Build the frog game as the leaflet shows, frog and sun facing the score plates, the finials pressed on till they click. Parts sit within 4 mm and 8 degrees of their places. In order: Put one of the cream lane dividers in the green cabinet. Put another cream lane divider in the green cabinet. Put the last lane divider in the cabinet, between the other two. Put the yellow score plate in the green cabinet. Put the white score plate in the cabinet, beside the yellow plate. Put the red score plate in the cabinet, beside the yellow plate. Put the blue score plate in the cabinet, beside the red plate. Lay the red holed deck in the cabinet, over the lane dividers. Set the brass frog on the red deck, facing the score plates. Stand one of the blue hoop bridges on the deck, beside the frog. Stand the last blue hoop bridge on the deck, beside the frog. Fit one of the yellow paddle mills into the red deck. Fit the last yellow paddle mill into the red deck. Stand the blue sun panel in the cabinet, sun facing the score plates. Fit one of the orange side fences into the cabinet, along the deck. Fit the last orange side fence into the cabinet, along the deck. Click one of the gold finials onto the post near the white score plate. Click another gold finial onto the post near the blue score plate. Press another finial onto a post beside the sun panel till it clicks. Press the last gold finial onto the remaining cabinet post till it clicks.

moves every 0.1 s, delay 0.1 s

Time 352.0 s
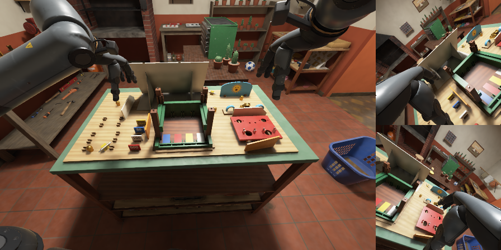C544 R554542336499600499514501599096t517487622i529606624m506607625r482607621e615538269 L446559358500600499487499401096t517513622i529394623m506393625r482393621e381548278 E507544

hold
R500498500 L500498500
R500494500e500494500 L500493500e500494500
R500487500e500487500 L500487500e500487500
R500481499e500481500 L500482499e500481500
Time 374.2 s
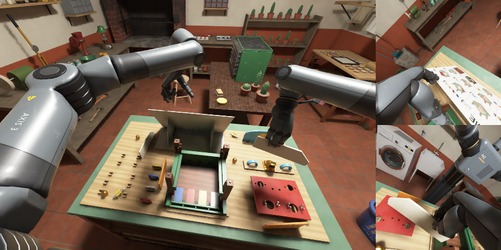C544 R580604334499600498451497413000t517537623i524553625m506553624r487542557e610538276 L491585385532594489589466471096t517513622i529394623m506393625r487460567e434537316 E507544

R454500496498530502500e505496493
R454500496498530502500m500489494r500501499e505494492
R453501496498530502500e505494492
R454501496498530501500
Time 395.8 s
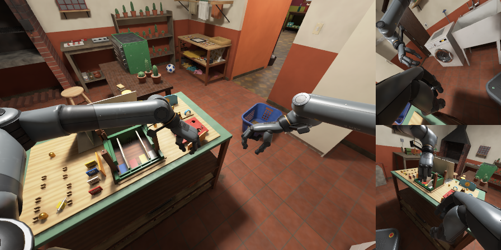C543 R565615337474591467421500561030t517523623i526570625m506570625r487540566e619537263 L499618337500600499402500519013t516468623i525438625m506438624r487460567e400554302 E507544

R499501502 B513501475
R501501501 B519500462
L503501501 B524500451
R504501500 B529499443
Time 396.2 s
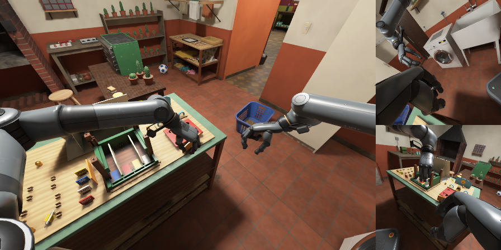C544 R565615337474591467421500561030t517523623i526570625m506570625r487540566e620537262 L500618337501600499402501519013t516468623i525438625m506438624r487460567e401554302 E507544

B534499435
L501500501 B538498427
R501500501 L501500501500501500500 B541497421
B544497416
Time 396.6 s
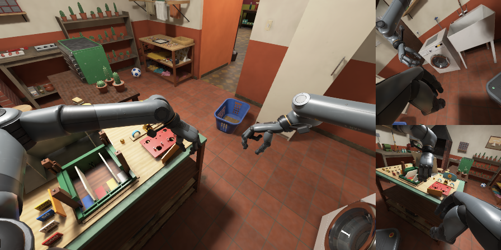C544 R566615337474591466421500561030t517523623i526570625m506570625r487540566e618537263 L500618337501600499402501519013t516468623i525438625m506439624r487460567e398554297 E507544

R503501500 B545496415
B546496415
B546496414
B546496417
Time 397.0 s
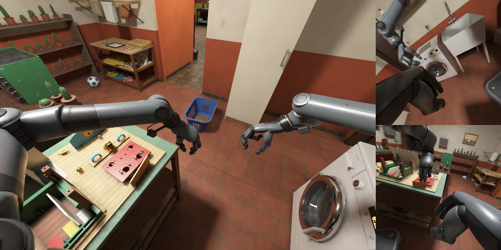C544 R566615337474591466421500561030t517523623i526570625m506570625r487540566e619537262 L500618336500600498402501520013t516468623i525438625m506438624r487460567e400554301 E507544

B544496420
B542496425
B539496431
B534496440
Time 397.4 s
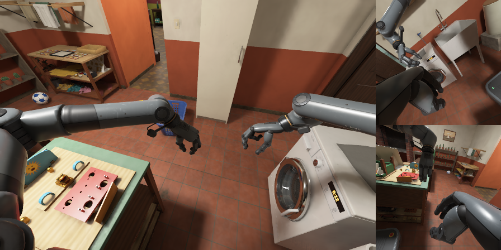C544 R566615336474591466421500561030t517523623i526570625m506570625r487540566e619537261 L500618336500600498402501520013t516468623i525438625m506438624r487460567e400554301 E507544

R499499498 B530497450
B525497460
L498499498 B520498470
R498499499 B514498478
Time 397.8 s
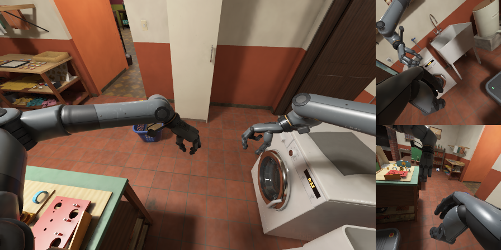C544 R565615336474590466421500561030t517523623i526570625m506570625r487540566e619537261 L500618336500600498402500520013t516468623i525438625m506438624r487460567e400554301 E507544

R498499500 L498499499500499500500 B508498488
L498499499 B504498498
L498499498 B506498510
B512499524
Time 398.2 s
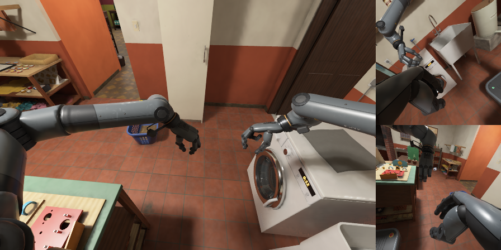C544 R565615337474591467421500561030t517523623i526570625m506570625r487540566e619537263 L499618337500600499402500519013t516468623i525438625m506438624r487460567e400554302 E507544

R498500502 B520499540
R498502505 L498502504 B527500556
B532501569
R498501503500499500500 B536502580
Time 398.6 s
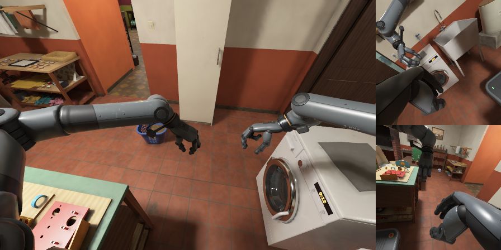C544 R565615337474591467421500561030t517523623i526570625m506570625r487540566e618537262 L499618336500600499402500519013t516468623i525438625m506438624r487460567e399553301 E507544

B539502585
R497499499 L497500499 B540503586
L498500500 B538503584
B536503579
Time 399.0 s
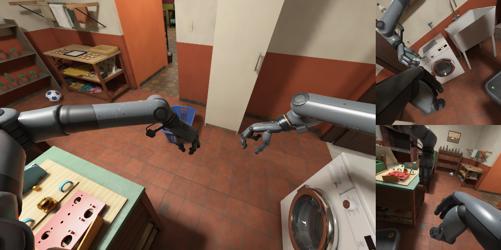C544 R565615337474591466421500561030t517523623i526570625m506570625r487540566e619537262 L499618336500600498402500519013t516468623i525438625m506438624r487460567e400554301 E507544

B533503569
B528502558
L501499498 B522502545
R501499497 B514502530
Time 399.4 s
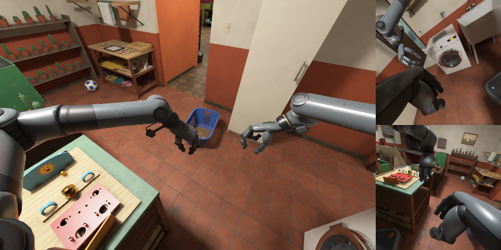C544 R565615337474591466420500561030t517523623i526570625m506570625r487540566e619537262 L499618336500600498402501519013t516468623i525438625m506438624r487460567e400553300 E507544

hold
R503498496 L502498497
hold
L502499498
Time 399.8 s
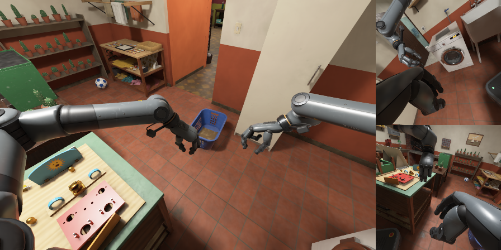C544 R565615337474591466421500561030t517523623i526570625m506570625r487540566e619537262 L499618336500600498402501519013t516468623i525438625m506438624r487460567e400554301 E507544

hold
hold
hold
R499500499
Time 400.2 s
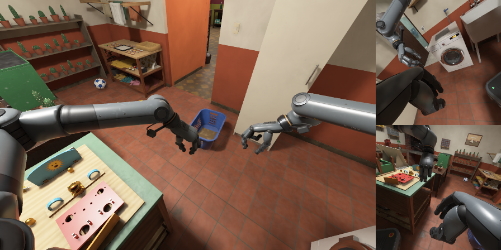C544 R565615337474591466421500561030t517523623i526570625m506570625r487540566e619537262 L499618336500600498402501519013t516468623i525438625m506438624r487460567e400554301 E507544

hold
hold
B500500500
R500503501 L500503501
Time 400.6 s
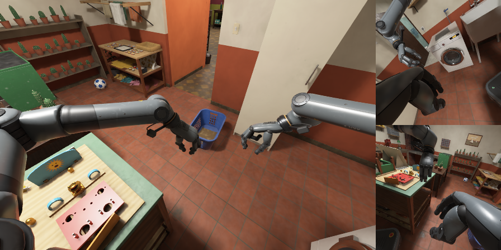C544 R565615337474591467421500561030t517523623i526570625m506570625r487540566e619537262 L499618337500600498402500519013t516468623i525438625m506438624r487460567e400554301 E507544

R500508500e500508500 L499508500e500508500
R500514500e500516500 L500515499e500516500
R500520500e500521500 L500520499e500521500
R500524500e500522501 L500524501e500522500
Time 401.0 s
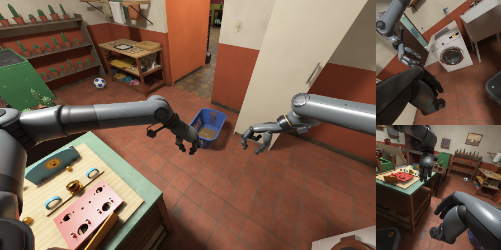C544 R565615337474591467421500561030t517523623i526570625m506570625r487540566e619537262 L499618336500600498402500519013t516468623i525438625m506438624r487460567e400554301 E507544

R500525500e500522501 L500525501e501522500
R500520500e500519500 L500520500e500519500
R500518500e500518500 L500518499e500518500
R500517499e500518500 L500517499e500518500
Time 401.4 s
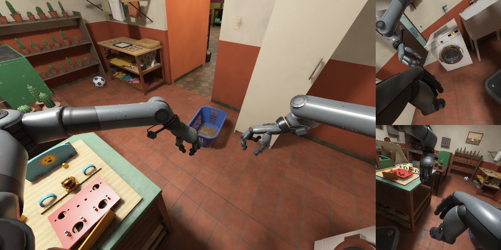C544 R565617337474591466421500561030t517523623i526570625m506570625r487540566e619538262 L499620336500600498402500519013t516468623i525438625m506438624r487460567e400555301 E507544

R500518500e500519500 L500518500e500519500
R500519500e500519500 L500519500e500519500
R500518500e500518500 L500518500e500518500
R500518500e500518500 L500518500e500519500
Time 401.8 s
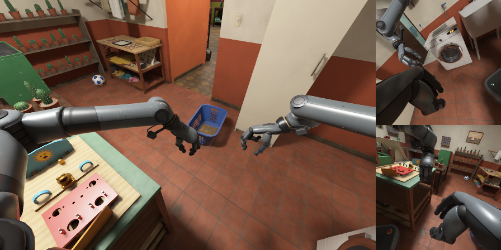C544 R565617337474591466421500561030t517523623i526570625m506570625r487540566e619537263 L499620336500600498402500519013t516468623i525438625m506438624r487460567e400554301 E507544

R500518500e500519500 L500518500e500519500
R499518500e500519500 L500518499e500518500
R500518500e500518500 L500518500e500518500
R500518500e500518500 L500518500e500518500
